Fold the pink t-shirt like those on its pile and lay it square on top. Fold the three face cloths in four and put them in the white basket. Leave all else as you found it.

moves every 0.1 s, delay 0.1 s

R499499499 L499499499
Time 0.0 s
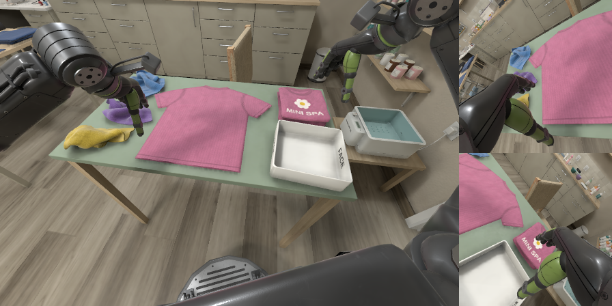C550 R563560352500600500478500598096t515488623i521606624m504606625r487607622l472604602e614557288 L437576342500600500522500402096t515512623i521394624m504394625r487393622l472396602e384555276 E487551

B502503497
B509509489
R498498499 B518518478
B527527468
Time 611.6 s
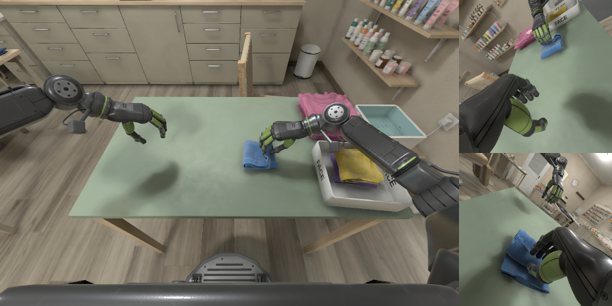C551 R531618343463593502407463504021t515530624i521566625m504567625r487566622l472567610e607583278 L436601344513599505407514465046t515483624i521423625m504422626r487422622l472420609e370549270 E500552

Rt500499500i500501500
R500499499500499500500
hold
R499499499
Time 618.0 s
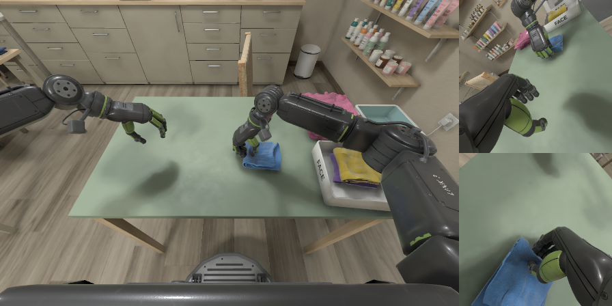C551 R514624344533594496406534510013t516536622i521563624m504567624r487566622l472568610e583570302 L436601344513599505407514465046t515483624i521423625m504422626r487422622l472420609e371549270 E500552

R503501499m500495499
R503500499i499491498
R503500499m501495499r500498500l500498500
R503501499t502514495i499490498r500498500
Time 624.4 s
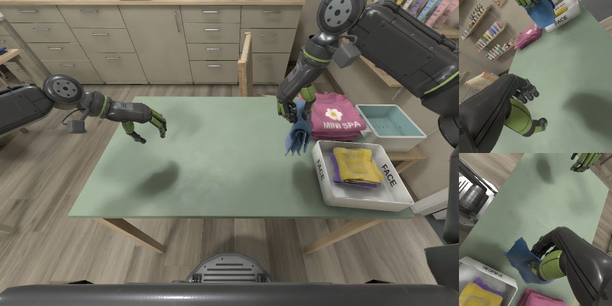C551 R543575336547588495412547510007t516539623i521560625m504561625r487557622l473557610e598545296 L436601344513599505407514465046t515483624i521423625m504422626r487422622l472420609e370549270 E500552

hold
R506498498
R513497497
R521495495500500499500
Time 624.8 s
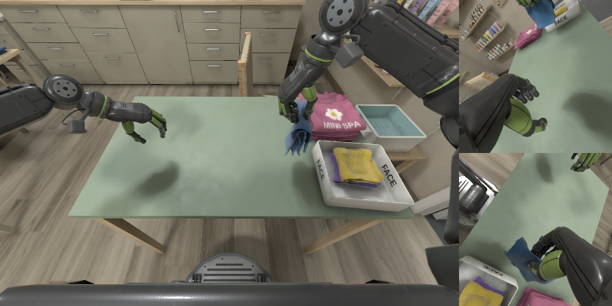C551 R545575336547588495412547510007t516539623i521560625m504561625r487557622l473557610e599545295 L436601344513599505407514465046t515483624i521423625m504422626r487422622l472420609e371549270 E500552

R527494494
R531493494500500499500
R534494493499500499500
R535495493499500499500e518490481
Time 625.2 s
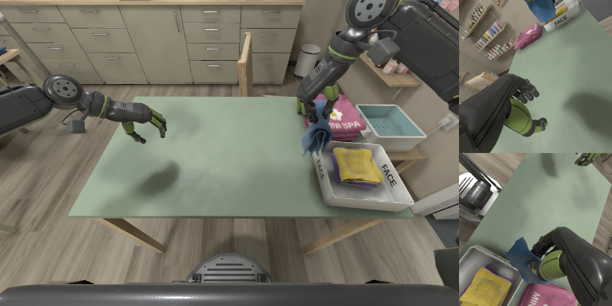C551 R556573334548588495413548510007t516539623i521560625m504561625r487557622l473557610e605545290 L436601344513599505407514465046t515483624i521423625m504422626r487422622l472420609e370549270 E500552

R535496493e518490480
R534496493500500499500e517497480
R534498494500500498500
R535499494
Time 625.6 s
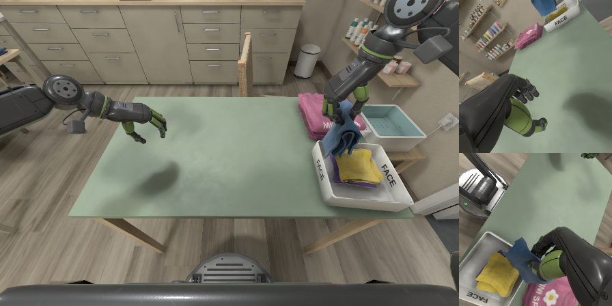C551 R570572331549587494414549510007t516539623i521560625m504561625r487557622l473557610e612543281 L436601344513599505407514465046t515483624i521423625m504422626r487422622l472420609e370549270 E500552

R535499493500500498500
R535500493
R535500493
R535500494500500499500
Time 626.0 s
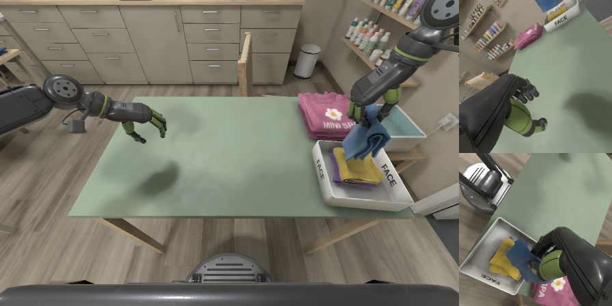C551 R587572328551586494415551510007t516538623i521560625m504561625r487557622l473557610e618544274 L435600344513599505407514465046t515483624i521423625m504422626r487422622l472420609e370549270 E500552

R534499494500500498500
R534500494
R533501494
R531504495500500499500
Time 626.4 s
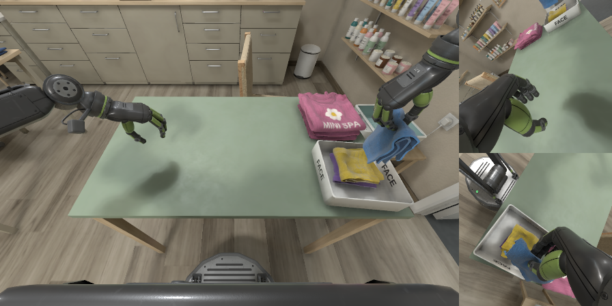C551 R600572326552585494415552510007t516538623i521559625m504561625r487557622l473557610e622545267 L435600344513599505407514465046t515483624i521423625m504422626r487422622l472420609e370549270 E500552

R527507496
R521507497
R514504497
R506501498
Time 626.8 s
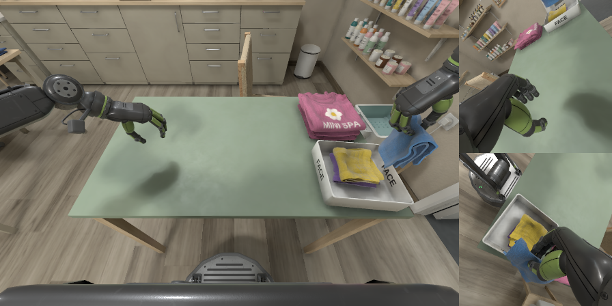C551 R613575325553585494416553510007t516538623i521559625m504561625r487557622l473557610e624547262 L435600344513599505407514465046t515483624i521423625m504422626r487422622l472420609e370549270 E500552

R501500499
R499499499e500496499
hold
hold
